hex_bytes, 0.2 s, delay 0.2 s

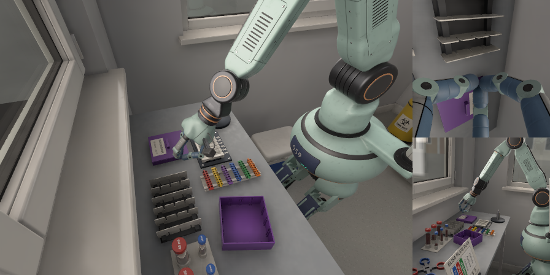R -79 455 401, -53 84 -9, -83 -50 24, 2, tips 0 -12 143, 7 3 142, -7 3 142. Base. Camera 595, 0 69 72, 100 1 0

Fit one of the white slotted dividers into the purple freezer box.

9A575D8CD7D0846631DD0800800800800800800800800800800800800
